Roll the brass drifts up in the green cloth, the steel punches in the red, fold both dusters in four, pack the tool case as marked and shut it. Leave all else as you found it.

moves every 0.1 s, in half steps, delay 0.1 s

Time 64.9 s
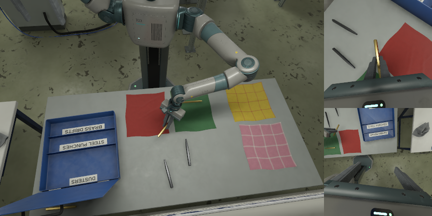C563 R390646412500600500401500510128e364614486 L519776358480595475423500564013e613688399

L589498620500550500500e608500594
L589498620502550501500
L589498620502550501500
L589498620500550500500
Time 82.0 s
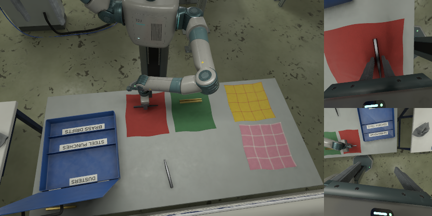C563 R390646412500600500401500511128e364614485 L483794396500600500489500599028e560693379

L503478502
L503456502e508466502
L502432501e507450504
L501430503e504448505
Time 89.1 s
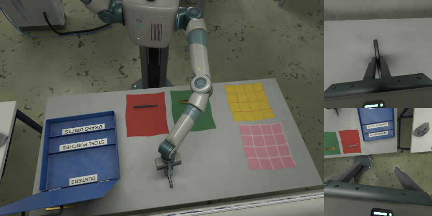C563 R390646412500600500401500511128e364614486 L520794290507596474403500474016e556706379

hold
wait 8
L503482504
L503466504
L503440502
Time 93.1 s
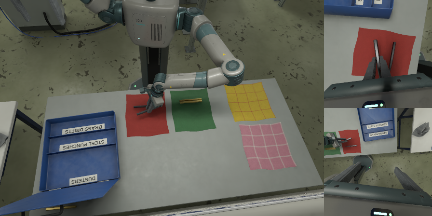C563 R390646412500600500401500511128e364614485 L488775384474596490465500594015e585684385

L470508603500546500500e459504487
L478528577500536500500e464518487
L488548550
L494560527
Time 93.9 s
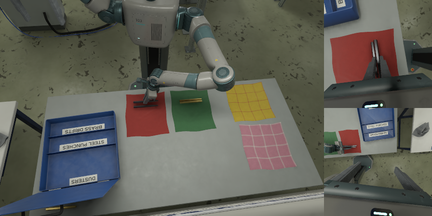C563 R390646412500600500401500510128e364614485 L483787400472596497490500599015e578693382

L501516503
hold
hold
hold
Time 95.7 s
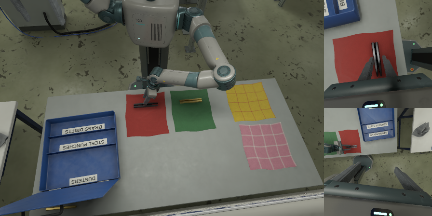C563 R390646412500600500401500511128e364614485 L483778400473596497489500599035e579686383

L503408504e508430514
L503430504
hold
L502478501
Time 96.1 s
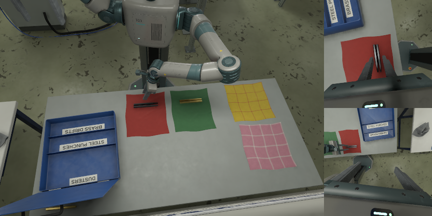C563 R390646412500600500401500511128e364614485 L483766400473596497490501599035e580676385

hold
L502496501
hold
hold
B499504505
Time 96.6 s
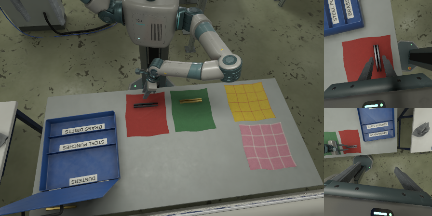C563 R390646412500600500401500511128e364614485 L483765400473596497490500599035e581676385

B495514519
B489527537
B484538552
B481544559
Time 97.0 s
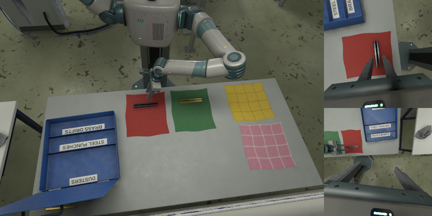C563 R402647407501600500400501504128e377614477 L496765401474596495483500598035e602676397

B482544558
B485536548
B491522531
hold
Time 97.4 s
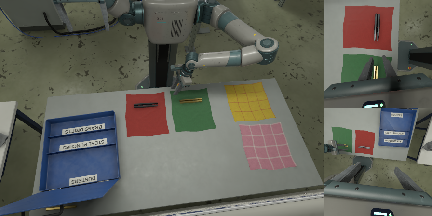C563 R441645402499600500401499488128e398614466 L533765410473596491468500595035e631676418

hold
hold
hold
hold
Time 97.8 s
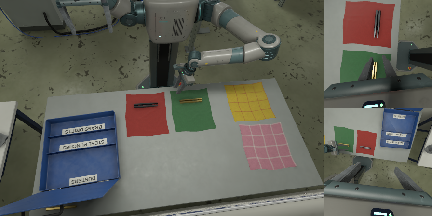C563 R437647399501600500401501488128e397614466 L531765409475596491467500594035e631676418

hold
hold
hold
hold
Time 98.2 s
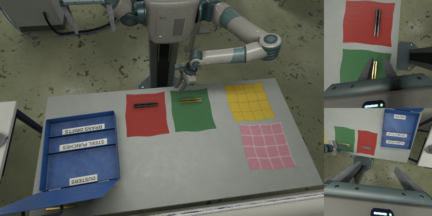C563 R440645401500600500401500487128e398614466 L533765410474596491467500594035e631676418

hold
hold
hold
L522502510499502497500
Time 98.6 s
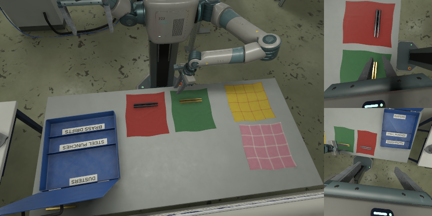C563 R439646400500600500401500488128e397614466 L532765410474596491467500594035e631676418

L541508516501506494503
L569516527502510488500
L591520537504514484500
L606522543505516482500
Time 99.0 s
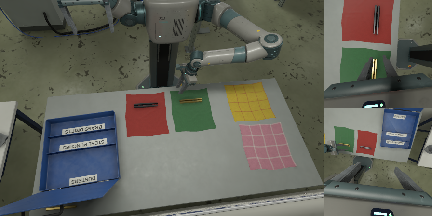C563 R439646400500600500401500487128e398614466 L539767412477597492470501595038e636676421

L614524546505516480500e562496544
R503498504 L618526547505516480500e559496547
L619526546505516478503
L617526545505516478500
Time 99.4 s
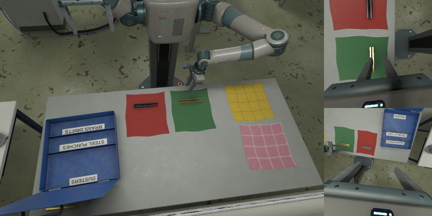C563 R439646400500600500401500487128e397614466 L556771418487599496478501598038e646675428

L614524543505516478500
L598520538505514482500
L577516530503512486500
L550510521
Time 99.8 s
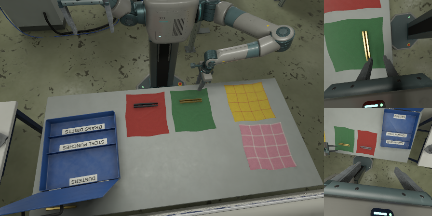C563 R439646400500600500401500487128e397614466 L572774424496600499486501599041e654676435

L528504511501504494500
L510500506
hold
hold
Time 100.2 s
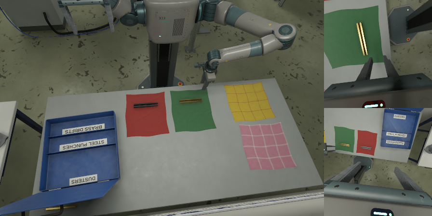C563 R439646400500600500401500487128e397614466 L577775426500600500489500599041e655677436

hold
hold
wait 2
R501498503499502497500
R503500504498504495500
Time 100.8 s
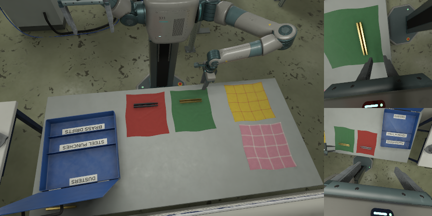C563 R439646400500600500401500488128e397614466 L577775426500600500489500599041e655676436

R503502504498506492500
R503504506496510486500e486508513
R505504507496512482500
R507504508495516476500e476512526
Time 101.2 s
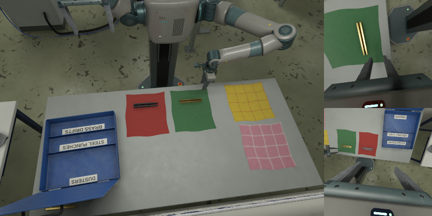C563 R440646400506600498401506492128e395615468 L577775426500600500489500599041e655677436

R510504508496520470500e470516529
R512504507494524465500e464520535
R515502506496528459500e458526538
R518498505496530454500e453532543
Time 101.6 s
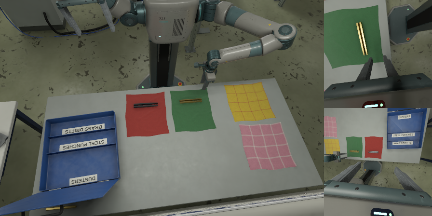C563 R441647401522597494403522503128e390618473 L577775426500600500489500599041e655677436

R521494507497534448500e450538545
R523488504500536443500e444544547
R526482503504540436500e441552547
R525474500507542430500e440558546
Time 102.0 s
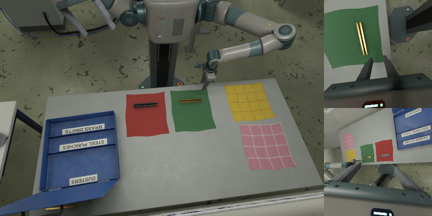C563 R445646401547587487415549520128e382624481 L577775426500600500489500599041e655677436

R524466498511544423500e437568547
R522456494516544417500e438574546
R518446492522544411500e438582541
R511438488527542407500e438590537
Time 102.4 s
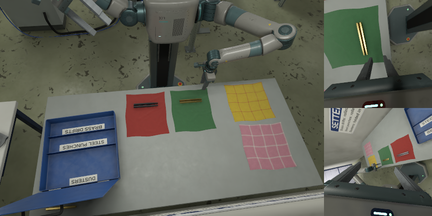C563 R448641400575563478448576540128e372635488 L577775426500600500489500599041e655677436

R503432483534542402500e440596530
R494428478540538399500e442602522
R483426470550534395500e444608514
R473428462556530392500e450612504
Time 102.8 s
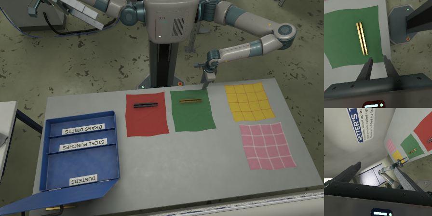C563 R447631397592523468501579561128e363650493 L577775426500600500489500599041e655677436

R464436454564524389500e454616493
R458448444570518388500e459618484
R454462435577512387500e465616472
R457482426585506389500e471616461
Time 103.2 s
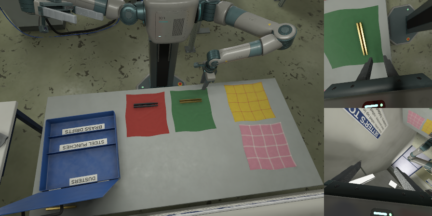C563 R441622389589482458546539580128e357667492 L577775426500600500489500599041e655677436

R464504416590498392500e478612449
R480528409594492397500e486608435
R501552404599486402500e493600427
R527576403603480406500e498592417
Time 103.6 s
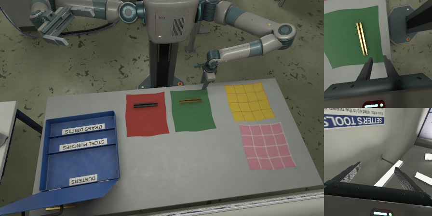C563 R436624375572459445547470583128e354683484 L577775426500600500489500599041e655677436

R554600404608476414500e508584408
R582624406613474421500e516576397 Le500500500
R613648412620472429500
R641668423624470439500
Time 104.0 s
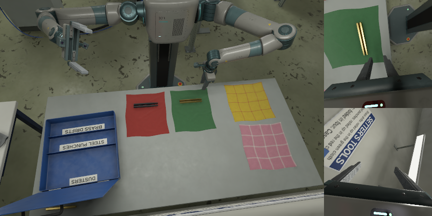C563 R445640360563465431511416553128e355695470 L577775426500600500489500599041e655677436

R672688442627470449500e544546364
R691700469626470463500e556534359
R701704500623472477500e561516362
R699704533619476491500e570504363
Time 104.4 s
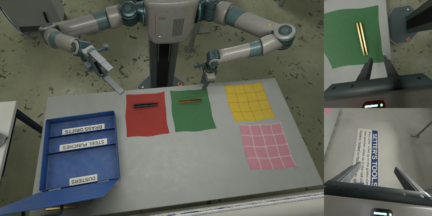C563 R471669352569496428483402489128e362702450 L577775426500600500489500599041e655677436

R689700567614478504500e572486371
R672694594609482518500e577480374
R646686616602484527500e584468382
R617676632594488537500e585460389
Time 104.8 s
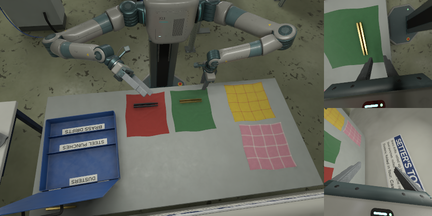C563 R499699362576536446490425435128e373700431 L577775426500600500489500599041e655677436

R587664640585492545500e585452401 Le500500500
R555650643575496551500e584446412
R525636640565498557500e583444421
R499618632556500559500e580444430
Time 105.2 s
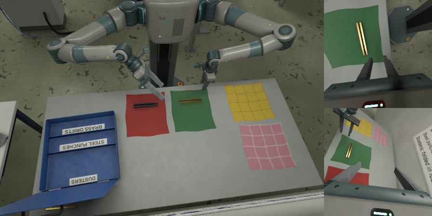C563 R510724383564571471506458410128e385693417 L577775426500600500489500599041e655676436

R478600621548502561500e578440438
R462584609539504561500e576442446
R451568596531506559500e571442455
R444552583526506556500e563450462
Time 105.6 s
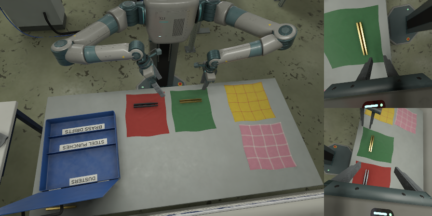C563 R506738400538592489513483402128e396684409 L577775426500600500489500599041e655676436

R439540572520506550500e560450471
R442528559516506545500
R446520548512504541500
R452514537508504534500
